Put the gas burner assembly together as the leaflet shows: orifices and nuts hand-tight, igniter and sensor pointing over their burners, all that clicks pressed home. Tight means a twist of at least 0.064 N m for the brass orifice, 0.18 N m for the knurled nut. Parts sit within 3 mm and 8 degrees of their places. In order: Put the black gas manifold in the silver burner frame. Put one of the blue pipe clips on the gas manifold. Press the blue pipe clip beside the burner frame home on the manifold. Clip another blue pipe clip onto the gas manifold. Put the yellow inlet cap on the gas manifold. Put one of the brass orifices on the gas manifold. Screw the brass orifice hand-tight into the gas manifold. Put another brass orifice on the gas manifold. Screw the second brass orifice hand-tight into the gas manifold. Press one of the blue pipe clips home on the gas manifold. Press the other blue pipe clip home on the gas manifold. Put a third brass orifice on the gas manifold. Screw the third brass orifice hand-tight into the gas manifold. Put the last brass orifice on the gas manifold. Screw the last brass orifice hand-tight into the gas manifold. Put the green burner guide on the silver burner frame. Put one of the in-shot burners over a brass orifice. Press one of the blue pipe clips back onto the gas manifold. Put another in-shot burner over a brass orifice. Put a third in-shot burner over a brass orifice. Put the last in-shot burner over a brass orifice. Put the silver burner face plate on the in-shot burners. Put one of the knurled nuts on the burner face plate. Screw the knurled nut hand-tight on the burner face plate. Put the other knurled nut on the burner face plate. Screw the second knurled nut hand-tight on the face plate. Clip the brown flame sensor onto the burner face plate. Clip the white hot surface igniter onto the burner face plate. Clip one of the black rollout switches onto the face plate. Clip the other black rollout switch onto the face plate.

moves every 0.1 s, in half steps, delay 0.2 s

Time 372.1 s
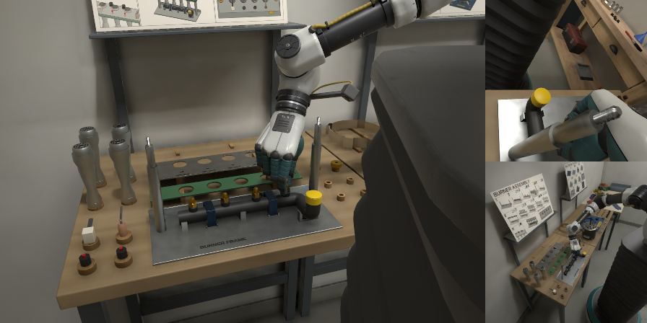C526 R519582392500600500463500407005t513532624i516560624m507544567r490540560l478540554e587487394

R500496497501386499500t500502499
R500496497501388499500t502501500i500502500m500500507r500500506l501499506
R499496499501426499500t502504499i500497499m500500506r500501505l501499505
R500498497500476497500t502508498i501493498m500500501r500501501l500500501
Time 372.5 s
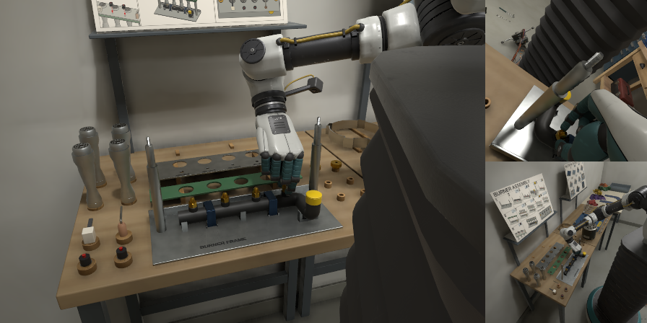C526 R519582392499600500524500403005t514532623i516560625m507544567r490540560l478540554e577507384

R501500499501540499500t501509498i501491498m500500497r500500497l500500497
R501500499501588499500i501493498m500500497r500500497
R500498500501612499500t501509498m500500497r500500497l501501498
R500498497499612499500m500500497r500500497l501501498
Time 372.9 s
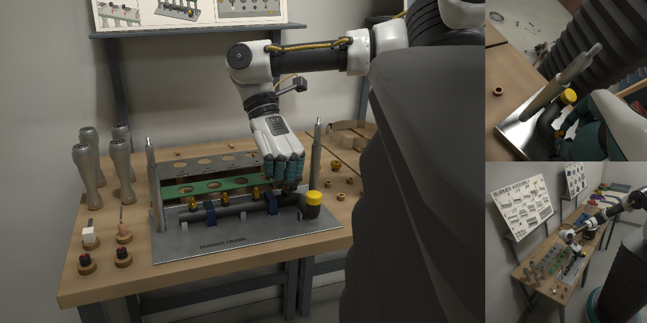C526 R518582392499600500538500408002t515533623i516558624m507543570r490540562l479539556e572512380

R500498497499606501500m500500497l500501498
R500498497499602501500m500500497r500501497l500500498
R500498497499590501500t503507499i501496499r500501499l500500499
R498498496499556501500t501502500i500499500m500500501r500500501l500500501
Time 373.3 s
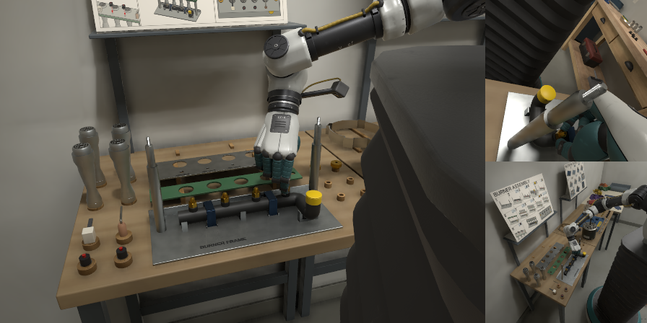C526 R518582392500600500468500405002t513533623i516558624m507544566r491540559l479540553e585494391

R498496496500514500500t500499500i500501500
R500498494500464500500m500500502
R500498497500428500500
R500498497500408500500
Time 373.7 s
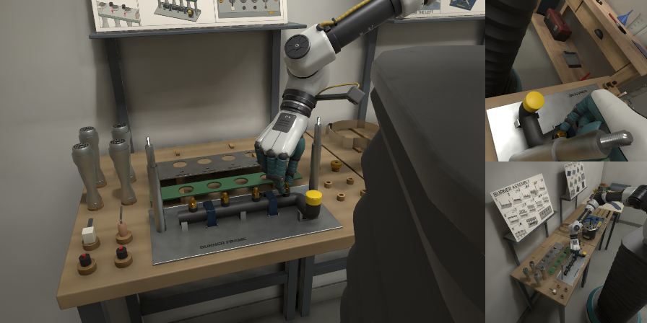C526 R518582392500600500442500418004t513532624i516559624m507543566r491540559l479540554e588481396

R500496497500398500500
R500496497500392500500
R499498499501386499500t500502499i500499500
R497498497501394499500t501502500i499501501m499500507r499500507l500499506
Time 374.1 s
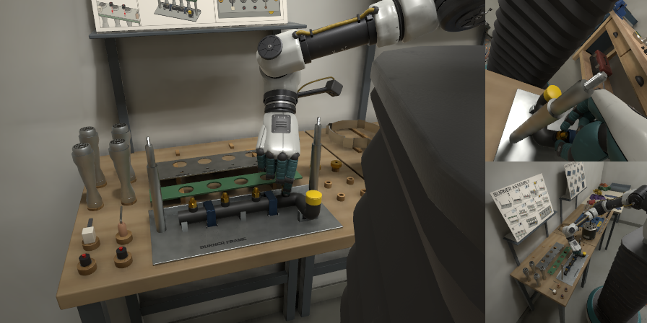C526 R519582392499600500500500400006t514531624i516560624m507544567r491540559l479540554e583498389

R497496497500432497500t502506499i500497499m499500505r499500505l500499504
R499496499500488497500t502510498i501493498m500501500r500501500l501500500
R503498500501552499500i501492497m500500497r500500497
R503498500501594499500t501510498m500500497r500500497
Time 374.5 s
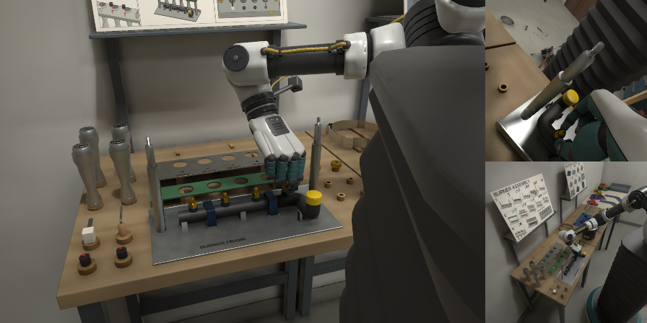C526 R518582392499600499553500415004t515533624i516560625m506543572r490540564l478539558e571514378

R501498499501612499500i501492498m500500497r500500497l500500498
R500498497500612500500t503510497i501493498m500500497l500500498
R500496497500606500500t504509497m500500497r500501497l500500498
R500496497499600501500t505510497m500500497r500501497l500501498
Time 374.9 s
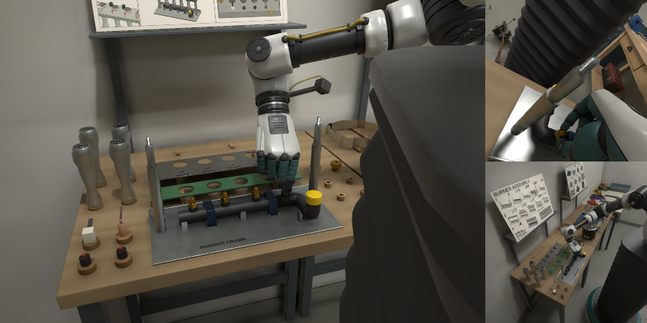C526 R518582392500600500498500400002t513534624i516558624m506544568r490540560l479540555e579503386

R500498497499584501500t503506499i501496499m500500499r500500499l500500499
R501496496499548501500t500501500i500499500m500500501r500499501l500500501
R500496494500504500500t500498500i500502500m500500502
R500498494500456500500r500500501
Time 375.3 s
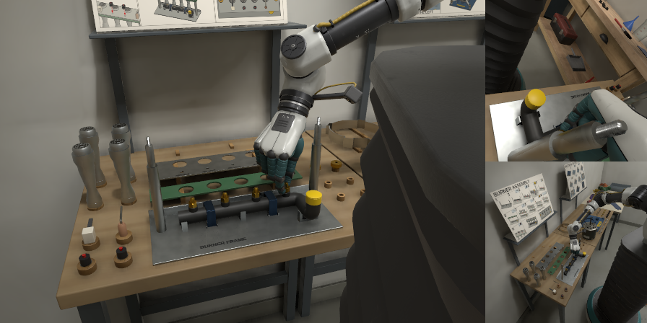C526 R518582392500600500442500419002t512534624i516559624m506544565r490541558l478540553e588484395

R498498496500424500500
R500498497500406500500t501500500i499500500
R500496497500398500500
R500496497500390500500
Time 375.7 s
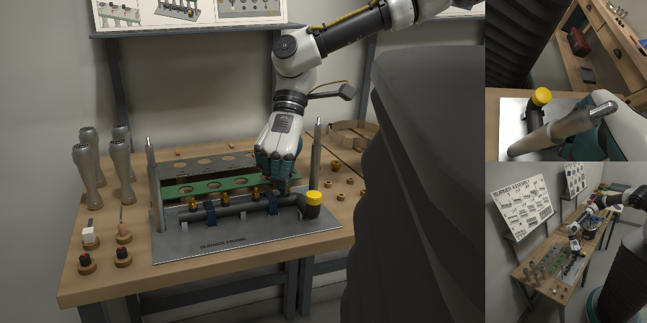C526 R519582392500600500469500405006t512531624i516560624m506544567r490540559l478540554e587489393

R499496499501382499500
R499496499501400499500t503502500i500502501m500500507r500500507l501499506
R499496499501444499500t503507499i500497500m500500506r500500506l501499505
R500498500501502499500t503510498i501492498m500500501r500501501l500500501
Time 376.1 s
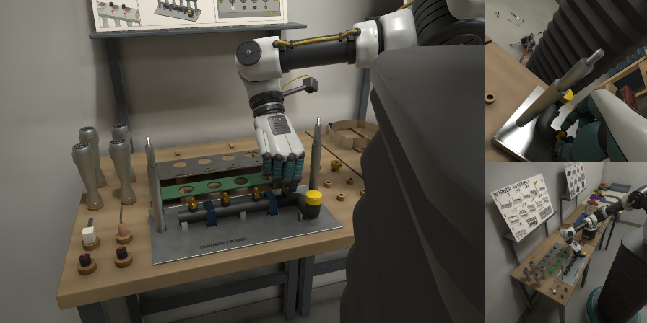C526 R519582392499600499541500409006t512531624i516560625m507544567r490540559l478540554e576509383

R501500499501562499500t502511497i502490497m500500497r500500497l500500497
R501498499500600497500t502511497i502491497
R503498500499612499500m500500497r500500497l501501498
R501498499500610500500t504511497m500500497l501501498
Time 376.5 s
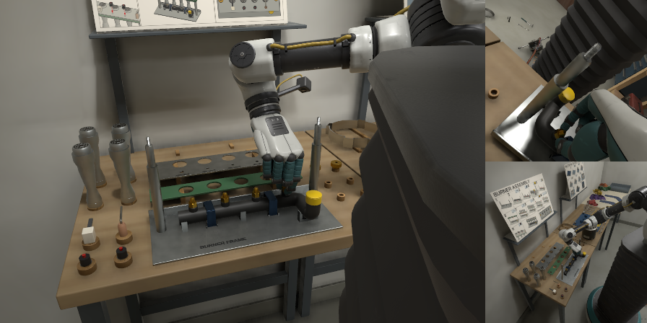C526 R518582392499600500531500405001t513535624i516558625m507544570r490541562l479539556e573511381

R503496497500604500500m500500497r500500497l500501498
R501496496500600500500t506510497i500493498m500500497r499501497l500500498
R501496496499578501500t503505499i500496499m500500499r500500499l500500499
Rt501500500i501500500m500500502r500500502l500500501
